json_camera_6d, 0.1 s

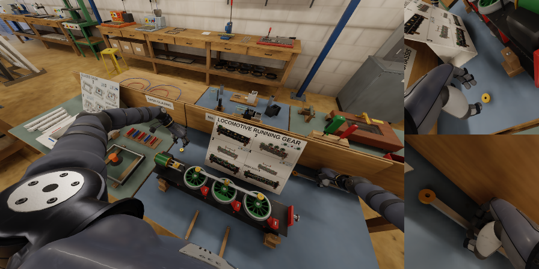R 617 251 726, 0 67 74, 33 -70 63, 2, tips 18 33 107, 18 56 108, 6 44 64, -10 41 57, -22 41 52. L -133 54 819, 0 67 74, -93 -27 24, 38, tips 15 -20 124, 24 -73 126, 6 -74 125, -10 -40 66, -21 -39 59. Base. Camera 720, 0 -67 -74
{"right": {"position": [0.617, 0.251, 0.726], "rotation": [-0.944, -0.244, 0.221, 0.329, -0.699, 0.635], "gripper": 0.002, "thumb": [0.018, 0.033, 0.107], "index": [0.018, 0.056, 0.108], "middle": [0.006, 0.044, 0.064], "ring": [-0.010, 0.041, 0.057], "little": [-0.022, 0.041, 0.052]}, "left": {"position": [-0.133, 0.054, 0.819], "rotation": [-0.364, 0.692, -0.624, -0.932, -0.272, 0.241], "gripper": 0.038, "thumb": [0.015, -0.020, 0.124], "index": [0.024, -0.073, 0.126], "middle": [0.006, -0.074, 0.125], "ring": [-0.010, -0.040, 0.066], "little": [-0.021, -0.039, 0.059]}, "base": [0.000, 0.000, 0.000]}

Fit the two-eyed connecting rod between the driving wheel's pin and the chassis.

{"right": {"position": [0.600, 0.246, 0.700], "rotation": [-0.979, -0.150, 0.137, 0.203, -0.725, 0.659], "gripper": 0.000, "thumb": [0.019, 0.047, 0.098], "index": [0.022, 0.039, 0.097], "middle": [0.006, 0.045, 0.064], "ring": [-0.011, 0.042, 0.056], "little": [-0.021, 0.041, 0.052]}, "left": {"position": [-0.134, 0.055, 0.819], "rotation": [-0.364, 0.693, -0.623, -0.932, -0.272, 0.242], "gripper": 0.038, "thumb": [0.015, -0.020, 0.124], "index": [0.024, -0.073, 0.126], "middle": [0.006, -0.073, 0.125], "ring": [-0.010, -0.040, 0.066], "little": [-0.021, -0.039, 0.060]}, "base": [0.000, 0.000, 0.000]}
